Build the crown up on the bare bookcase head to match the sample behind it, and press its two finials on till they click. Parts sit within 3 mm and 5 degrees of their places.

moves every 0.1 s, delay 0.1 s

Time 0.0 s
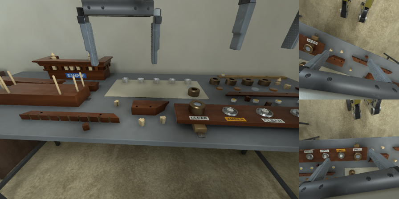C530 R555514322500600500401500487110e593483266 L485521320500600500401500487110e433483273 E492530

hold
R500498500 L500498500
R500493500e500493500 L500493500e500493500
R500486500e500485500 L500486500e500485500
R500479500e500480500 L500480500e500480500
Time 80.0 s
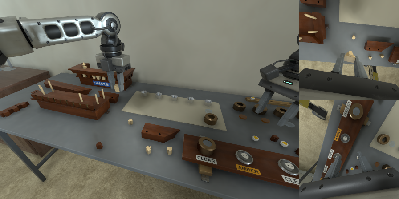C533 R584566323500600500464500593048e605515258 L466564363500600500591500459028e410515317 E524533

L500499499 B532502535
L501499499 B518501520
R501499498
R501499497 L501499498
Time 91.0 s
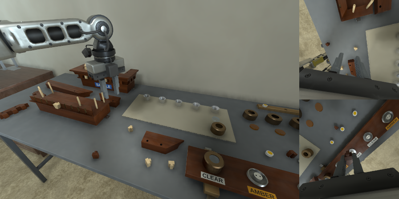C533 R619564300500600500559500419019e617514225 L462565354499600500571501571034e406516313 E524533

B478502429
B477502426
B478502426
R500500500 B479501430
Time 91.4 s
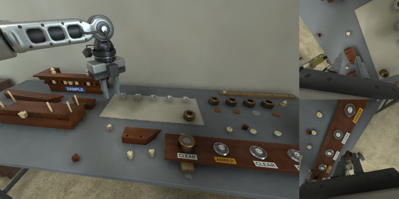C533 R619564300500600500558500419019e617514224 L463565354499600500571501571034e407516313 E524533

B480501436
B482501443
L499500500 B485501452
R499500501 B489500464
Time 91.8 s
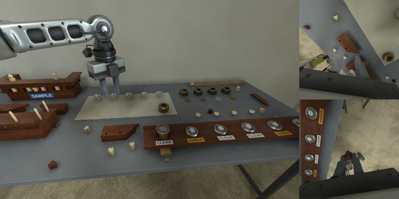C533 R619564300500600500558500419019e617514226 L463565354499600500571501571034e406516313 E524533

B494500478
L499500500 B498500490
R499501502 B505500492
R499501502500499500500 L499500500 B515500484
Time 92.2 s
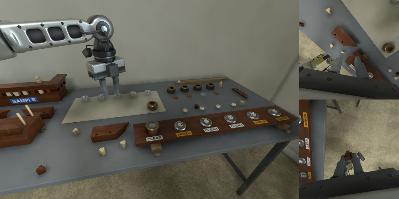C533 R619564300500600500558500419019e617514229 L462565354499600500571501571034e405516313 E524533

R501501501 L501501501 B526499470
L502501502500500500500 B536499457
R502501500 B545498446
B553497438
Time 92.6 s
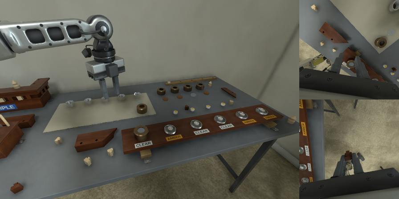C533 R619564301500600500559500419019e618514228 L462565354500600500571500571034e408516317 E524533

R501501500500501500500 B558496432
B561496428
R501500499 L501500500 B562496426
B561496427
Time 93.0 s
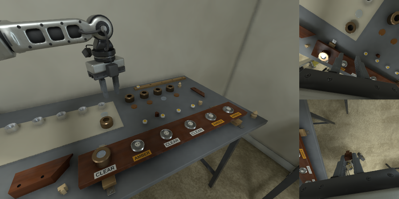C533 R619564300500600500558500419019e619514228 L462565354500600500571500571034e409516318 E524533

B558496431
B553496437
B547497445
B538498454
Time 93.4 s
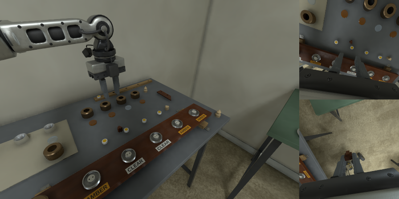C533 R619564300500600500558500419019e618514228 L463565354500600500571501571034e407516316 E524533

R499499500 L499500499 B528499466
B517500479
R499499500 L498499498 B507500492
R498499501
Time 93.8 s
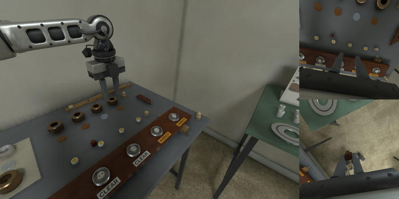C533 R619564300500600500558500419019e617514228 L462565354499600500571501571034e404516312 E524533

R499499500500499500500
R500500500e499496500
L500500501
hold
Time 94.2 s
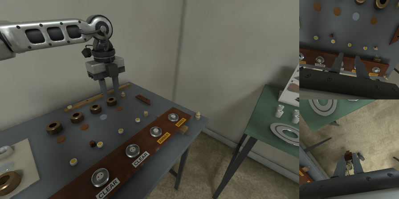C533 R619564301500600500559500419019e617513229 L462565354500600500571500571034e404516312 E524533

hold
hold
L503504503
L507509507
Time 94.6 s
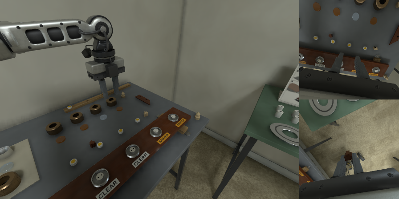C533 R619564301500600500559500419019e617513229 L463566355500600500571500571034e405517312 E524533

L512516514
L518522520
L522529525
L525533528
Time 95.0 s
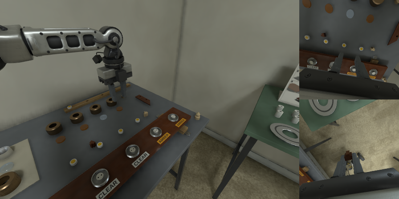C533 R619564301500600500559500419019e617513229 L470576363499600500571501571034e414518318 E524533

L526534528
L526533528
L526533529
L526533529
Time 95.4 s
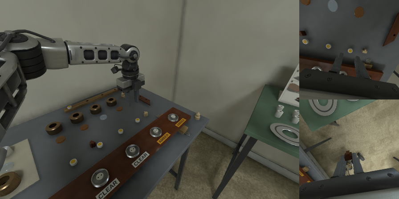C533 R619564301500600500559500419019e617513229 L481591375499600499571501571034e430524326 E524533

L524530526
L520525522
L514518516
L509511510
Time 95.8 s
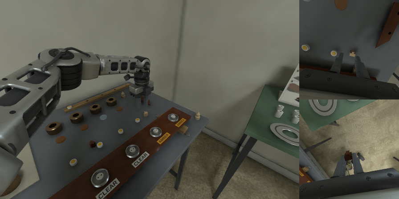C533 R619564301500600500559500419019e617513229 L490602385499600499571501571034e446533330 E524533

L505505505
hold
hold
hold
hold
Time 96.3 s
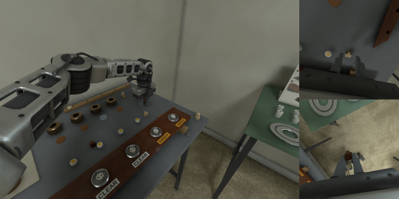C533 R619564301500600500559500419019e617513229 L491603386500600500571500571034e448534330 E524533

hold
L502502498
L505506495
L506513494
L505518494
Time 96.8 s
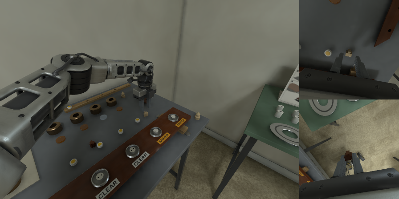C533 R619564301500600500559500419019e617513229 L493606384500600500571500571034e448535330 E524533

L503520496
L501518499
L500513501
L500507500
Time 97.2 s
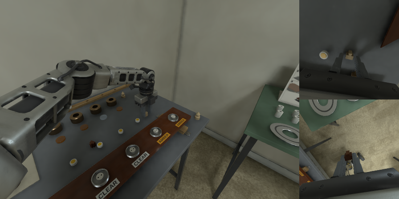C533 R619564301500600500559500419019e617513229 L494614383500600500571500571034e450539330 E524533

L500503500
hold
hold
L500499500500500500466
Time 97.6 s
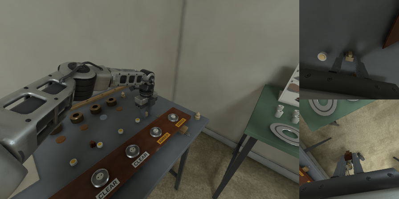C533 R619564301500600500559500419019e617513229 L494614383500600500571500571034e450540330 E524533

hold
hold
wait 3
L500497500
L500492500500501500500
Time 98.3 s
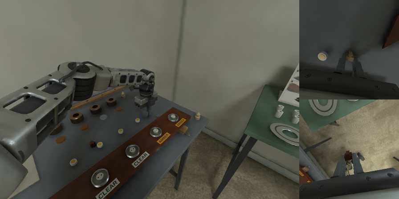C533 R619564301500600500559500419019e617513229 L494614383500600500571500571019e449539330 E524533

L499486499500505500500
L498481497500509500500
L498476494500516500500e490482499
L497472492500522500500
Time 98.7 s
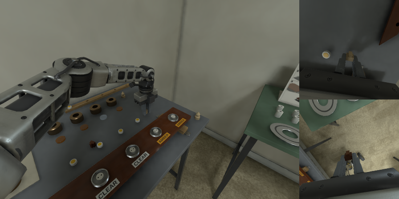C533 R619564301500600500559500419019e617513229 L493607383500600500578500563019e446534330 E524533

L496471491500527500500
L496472490499531500500
L495472489499532500500
L495472489500532500500
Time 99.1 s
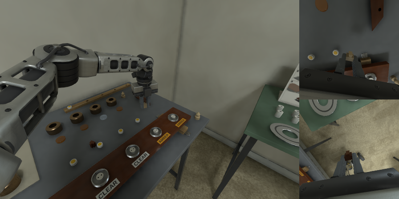C533 R619564301500600500559500419019e617514229 L491595378500600500597500525019e439527329 E524533

L495472489500532500500
L495472489499532500500
L495472490499531500500
L496473490500532500500
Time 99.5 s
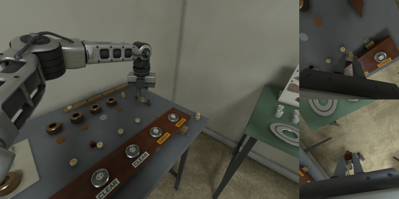C533 R619564301500600500559500419019e617514229 L489582374500600500597500476019e434522327 E524533

L496472490500532500500
L495473489500531500500
L496476490500528500500
L497480492500523500500e496490496
